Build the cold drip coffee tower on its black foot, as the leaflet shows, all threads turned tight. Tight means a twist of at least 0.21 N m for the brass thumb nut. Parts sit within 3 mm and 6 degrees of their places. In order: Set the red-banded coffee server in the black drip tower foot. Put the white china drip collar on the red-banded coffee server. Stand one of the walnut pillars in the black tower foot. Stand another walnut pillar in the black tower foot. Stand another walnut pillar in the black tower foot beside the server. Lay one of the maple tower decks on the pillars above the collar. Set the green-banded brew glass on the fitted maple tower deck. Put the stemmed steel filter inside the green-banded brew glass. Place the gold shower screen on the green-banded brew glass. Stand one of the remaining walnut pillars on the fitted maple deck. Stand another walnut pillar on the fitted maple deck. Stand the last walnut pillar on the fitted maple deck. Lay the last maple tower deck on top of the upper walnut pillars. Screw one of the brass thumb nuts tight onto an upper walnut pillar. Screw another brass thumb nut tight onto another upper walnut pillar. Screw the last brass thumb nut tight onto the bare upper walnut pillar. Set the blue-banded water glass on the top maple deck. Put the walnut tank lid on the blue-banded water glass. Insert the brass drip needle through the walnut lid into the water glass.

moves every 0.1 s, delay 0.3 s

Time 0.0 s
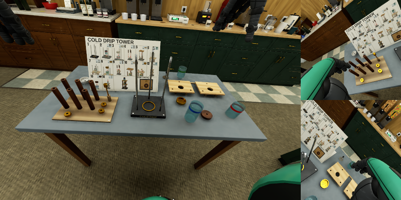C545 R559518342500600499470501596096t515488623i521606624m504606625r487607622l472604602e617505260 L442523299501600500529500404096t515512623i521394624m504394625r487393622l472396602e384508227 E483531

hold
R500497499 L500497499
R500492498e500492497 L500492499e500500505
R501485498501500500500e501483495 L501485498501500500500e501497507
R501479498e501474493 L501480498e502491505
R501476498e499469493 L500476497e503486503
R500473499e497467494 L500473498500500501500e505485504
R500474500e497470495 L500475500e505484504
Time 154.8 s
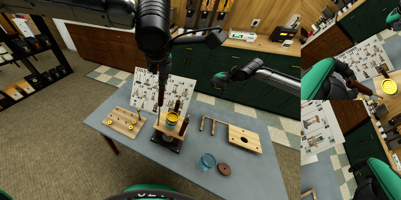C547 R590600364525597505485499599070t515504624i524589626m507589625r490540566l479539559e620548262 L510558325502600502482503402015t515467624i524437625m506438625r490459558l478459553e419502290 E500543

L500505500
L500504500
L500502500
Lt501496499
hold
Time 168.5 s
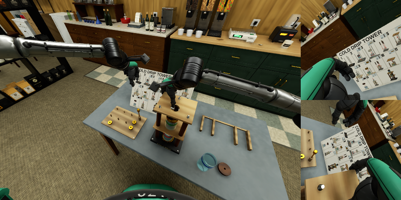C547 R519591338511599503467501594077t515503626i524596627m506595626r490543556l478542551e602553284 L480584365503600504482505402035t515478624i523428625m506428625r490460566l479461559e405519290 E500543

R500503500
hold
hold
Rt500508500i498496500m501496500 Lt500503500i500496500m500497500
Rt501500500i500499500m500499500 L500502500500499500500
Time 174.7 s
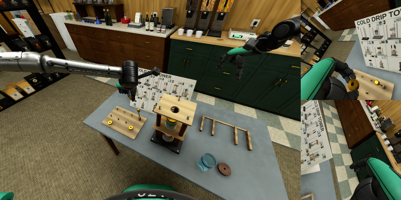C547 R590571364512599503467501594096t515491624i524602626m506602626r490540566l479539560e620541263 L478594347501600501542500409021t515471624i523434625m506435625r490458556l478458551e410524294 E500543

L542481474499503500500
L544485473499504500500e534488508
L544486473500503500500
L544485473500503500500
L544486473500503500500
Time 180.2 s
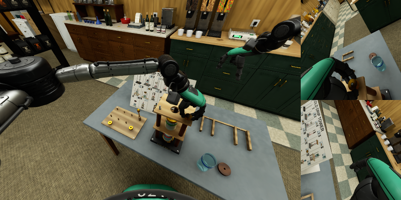C547 R590571364512599503467501594096t515491624i524602626m506602626r490540566l479539560e620541263 L537588313501600500401501514019t515470624i525435625m505437624r489457556l478458551e430541303 E500543

L510500500500499500500t501500500i500499500m499500500r500500501
L515501505500495500500t500500499m499498500r500500501
L518501509500491500500t500498499i500496500m500497500
L520501506500489500500t500495499i500496500m500496500
L520501502500489500500t502495499i500496500m500496500
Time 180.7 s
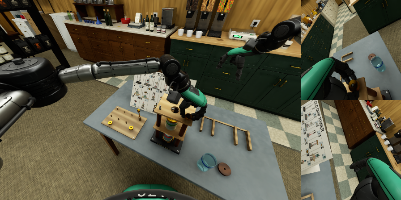C547 R590571364512599503467501594096t515491624i524602626m506602626r490540566l479539560e621541263 L539588313501600500401501515022t516475625i524437625m505438623r490457556l478458551e433541303 E500543

L516500495500488500500t504500499i500492500m500492501r500500502l500501501e512489502
L511499489500488500500t504502500i500494500m501493501r500502506l501502505e507487501
L503499485500488500500t504505500m501494501l500501504e500489500
L495500485500488500500t505506501i499499500r500501503l500501503e493488499
L488501489500488500500t505508501r500500502l501502503e490492499
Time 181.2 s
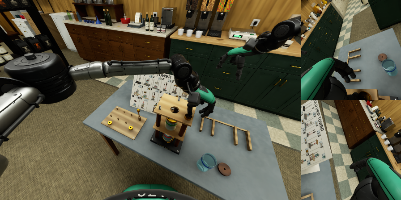C547 R590571364512599503467501594096t515491624i524602626m506602626r490540566l479539560e620541262 L547588315500600500400500496030t512476624i524430625m505432624r490457557l478459551e439537303 E500543

L483501495500488500500t504510502r500500502e485492498
L482501503499488500500t501511501l501501503e485495498
L484501510499488500500t498509501r500500502
L489501515500488501500t496505500
L496499517500489501500t495502500r500501501l500499501
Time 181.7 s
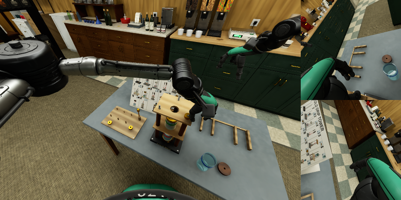C547 R590571364512599503467501594096t515491624i524602626m506602626r490540566l479539560e620541263 L545588310501600500403501475036t520477624i523426625m506426625r490459563l479462557e435532304 E500543

L503500516500489500500t496499500r500501501
L509501513500489500500t496496500
L513500508500489500500t499493500
L515499502500489500500t501490500
L514499494501489500500t504489500
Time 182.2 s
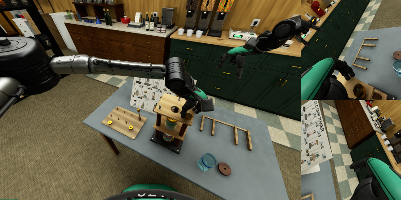C547 R590570364512599503467501594096t515491624i524602626m506602626r490540566l479539560e621541263 L541588317500600499411500455048t515489624i523426625m506426625r490460566l479461559e433531303 E500543

L510500487501488500500t508489500
L503500482500488500500t511494500
L495501482500489500500t512501501e503493499
L487501487500489500500t509507502
L482500494500488500500t504510502
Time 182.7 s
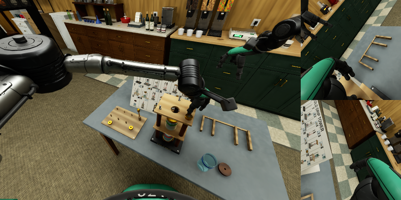C547 R590571364512599503467501594096t515491624i524602626m506602626r490540566l479539560e621541262 L547588318500600500422500437035t508475623i523426625m506426625r490460566l479461559e441530303 E500543

L482501502500488500500t500509501
L485500509500489500500t497507500
L489501515500489501500t494506500
L494501518500489501500t493502500
L501500517500489500500t492496500
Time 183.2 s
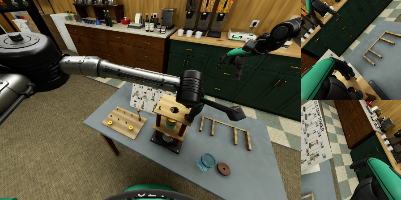C546 R590571365512599503467501594096t515491624i524602626m506602626r490540566l479539560e620541263 L541589314501600499437500422038t523479625i523426625m506426625r490460566l479461559e439529304 E500543

L507500515500489500500t493490500
L513499509500489500500t496485499
L517499502501488500500t502483499e524497500
L515499493501488500500t508484500e524495499
L510500485500489500500t513490500
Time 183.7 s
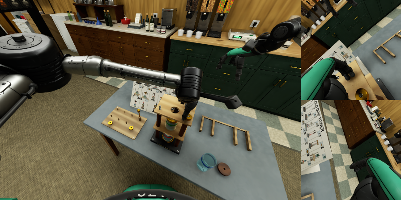C546 R590571365512599503467501594096t515491624i524602626m506602626r490540566l479539560e621541263 L539589321500600499455499411053t511494624i523426625m506426625r490460566l479461559e442530304 E500543

L502500481500489500500t512500501
L494501482500489500500t509506502
L487501487500489501500t505511503
L482501494500489501500t500513503
L481501501500489500500t497513502
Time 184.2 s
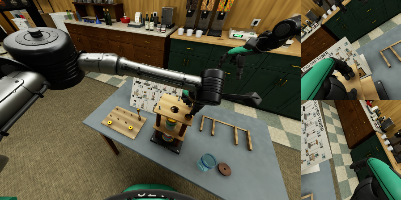C547 R590571364512599503467501594096t515491624i524602626m506602626r490540566l479539560e620541262 L543588318501600499475500403026t515467622i523426625m506426625r490460566l479461559e450527303 E500543

L483501508500488500500t493510501
L487500514500488501500t492504500
L493500517500489501500t491497499
L501500516500489501500t491490499
L509500514500489500500t495484499
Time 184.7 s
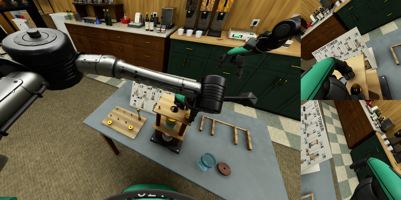C547 R590570364512599503467501594096t515491624i524602626m506602626r490540566l479539560e620541263 L536588316501600500496500400047t524488625i523426625m506426625r490460566l479461559e449528304 E500543

L516500510500488500500t502481499e523512498
L519500505500489500500t511480500e526513497
L517500501500493500500t516484501
Lt515495501
Lt509502501
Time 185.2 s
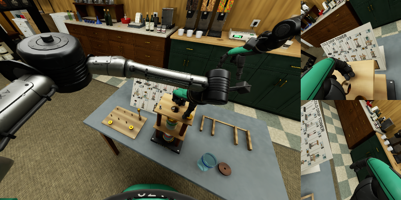C547 R590570364512599503467501594096t515491624i524602626m506602626r490540566l479539560e621541263 L537589323500600499516500401047t498487622i523426625m506426625r490460566l479461559e456531303 E500543

Lt503507501
Lt499508501
hold
L500500501
L500500501
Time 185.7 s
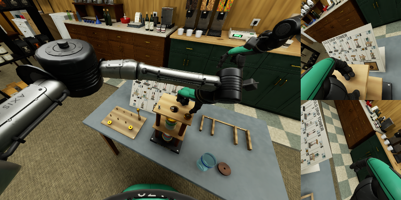C547 R590570364512599503467501594096t515491624i524602626m506602626r490540566l479539560e620541263 L540588322500600499522500403034t518475623i523426625m506426625r490460566l479461559e459532302 E500543

hold
hold
hold
L499499491
L499499483
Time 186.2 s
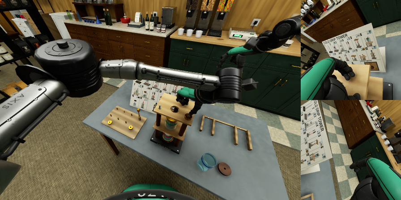C547 R590570364512599503467501594096t515491624i524602626m506602626r490540566l479539560e620541263 L540588323500600499522499403039t515480624i523426625m506426625r490460566l479461559e459532302 E500543

L497499480t498504501
L492499482t495506501
L487500488t494507501
L483500495500500500500t492505500
L483500504t492501500
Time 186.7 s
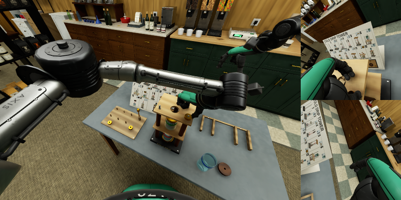C547 R590570364512599503467501594096t515491624i524602626m506602626r490540566l479539560e620541262 L539588317500600500523500403037t520478624i523426625m506426625r490460566l479461559e459532302 E500543

L487500511t495498500
L493500514t498496500
L500500515t500496500
L507500513500500499500t502496499
L513500509t504497500e511496498
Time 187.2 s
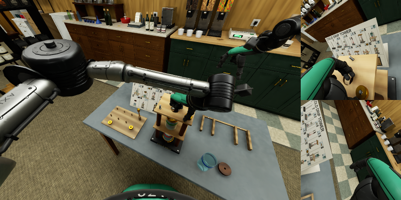C547 R590570364512599503467501594096t515491624i524602626m506602626r490540566l479539560e621541263 L532588318500600500522500403044t511484625i523426625m506426625r490460566l479461559e453532303 E500543

L516500502t507498500e514498498
L517499495t509500501e517499497
L513501487t510504501e513502498
L509500482t508509502
L500502480t504512501
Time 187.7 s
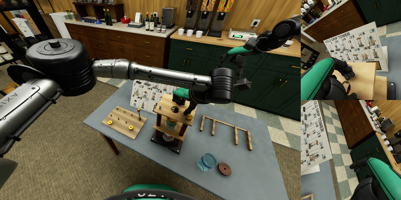C547 R590570364512599503467501594096t515491624i524602626m506602626r490540566l479539560e621541263 L537588322501600500522499403033t509474623i523426625m506426625r490460566l479461559e456531303 E500543

L492500483t499513501
L486500490t496510501
L483500497t494507501
L484500505t494502500
L489500511t495498500
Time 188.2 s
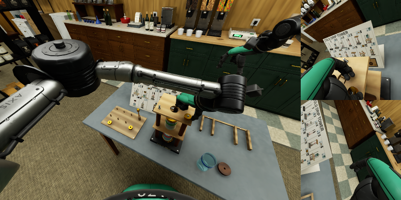C547 R590570364511599503467501594096t515491624i524602626m506602626r490540566l479539560e620541263 L537588315501600500523499403042t522482624i523426625m506426625r490460566l479461559e457532303 E500543

L496500514t497496500
L502500516t499494500
L509500514t502493500
L515499510t505492500
L519499502t509492500
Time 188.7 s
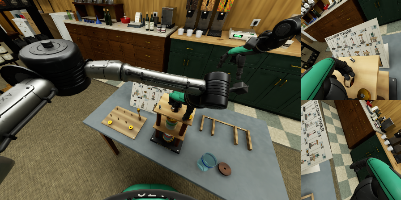C547 R590570364512599503467501594096t515491624i524602626m506602626r490540566l479539560e621541263 L532588319501600499522499403047t511488625i523426625m506426625r490460566l479461559e452532303 E500543

L520500492t511497500
L514501485t511503501e515497497
L507501480t509508501
L498500480t503510501
L490500484t499509501
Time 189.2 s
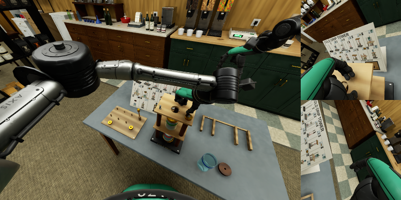C547 R590570364512599503467501594096t515491624i524602626m506602626r490540566l479539560e621541262 L539588321501600499522499403030t514471623i523426625m506426625r490460566l479461559e457533302 E500543

L484500493t496505501
L483500500t495502501
L485500508t495499500
L490500514t496497500
L497500517t498495499
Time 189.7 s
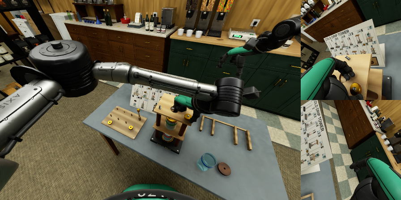C547 R590571364512599503467501594096t515491624i524602626m506602626r490540566l479539560e620541263 L535589315501600500522499403044t519484625i523426625m506426625r490460566l479461559e456533303 E500543

L504499517t500494500
L512499513t503494500
L517500507
L519500498t507499500
L518500489
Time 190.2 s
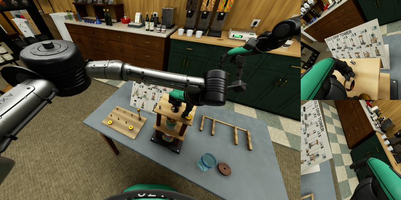C547 R590570364512599503467501594096t515491624i524602626m506602626r490540566l479539560e621541263 L533589322501600499522499403041t509482624i523426625m506426625r490460566l479461559e452533304 E500543

L511500483t505505500e511499498
L504501480t503509501e505498499
L495501479t500510501e499498500
L489500482t498509501
L491499490t496505501
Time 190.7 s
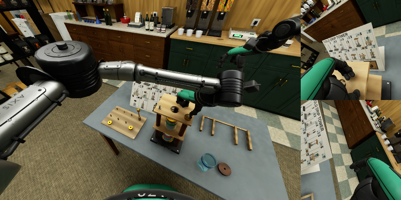C547 R590571364512599503467501594096t515491624i524602626m506602626r490540566l479539560e620541262 L540588319501600500523499403032t519473623i523426625m506426625r490460566l479461559e458533302 E500543

Lt497500500
Lt498497500
hold
Lt499498500
hold
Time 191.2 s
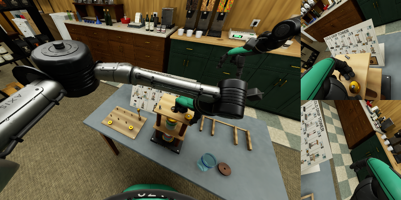C547 R590571364512599503467501594096t515491624i524602626m506602626r490540566l479539560e621541263 L537589313501600500523499403043t516484625i523426625m506426625r490460566l479461559e457532303 E500543

L500500499
L501500499
hold
hold
hold
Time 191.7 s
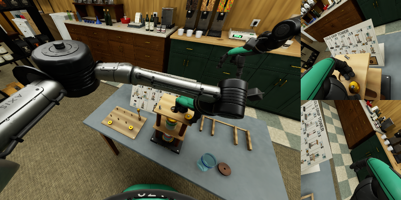C547 R590571364512599503467501594096t515491624i524602626m506602626r490540566l479539560e620541263 L537589313501600499522499403040t515481624i523426625m506426625r490460566l479461559e458532303 E500543

L501499496t500494500i500505500m500505500
L501499494501501501500t500489500i500511500m500510500
L501500496501502501500t500488500i500511500m500511500
L501500499500503500500t500494500i500506500m500505500
L500500500499506500500t501492498i500503499m500503499r500500499l500500499
L500500499500510500500t502478492i498510497m500509496r500500497l500500498
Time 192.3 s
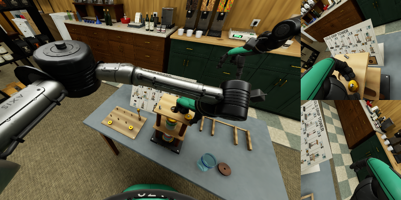C547 R590571364512599503467501594096t515491624i524602626m506602626r490540566l479539560e620541263 L538589312500600500522500402031t515476625i524430625m506430625r490460566l479461559e458532302 E500543

L500500499500514500500t504466484i498517493m500515492l501500497
L500499500500517500500t504466484i497518493m500516492r500500497
L500499500500519500500t503465483i497521492m499518492r500500497l501499497
L500499501500519500500t502466484i497520493
L501499501500519500500r500500497l500499498
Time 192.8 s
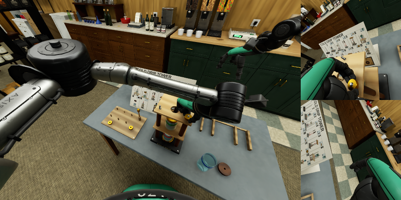C547 R590571364512599503467501594096t515491624i524602626m506602626r490540566l479539560e620541263 L538589311500600500507500400018t516469624i524435625m506436624r490460564l479461557e455532303 E500543

L501499500500518500500t500466484m501516493r500499497l500500498e482497501
L500499500500518499500
L500499500500519499500t499468485i496517494m502514494r500499497l500499498
L501499500500519500500t498469486i496516494
L501499500500519500500t497470487m501514494r500499498
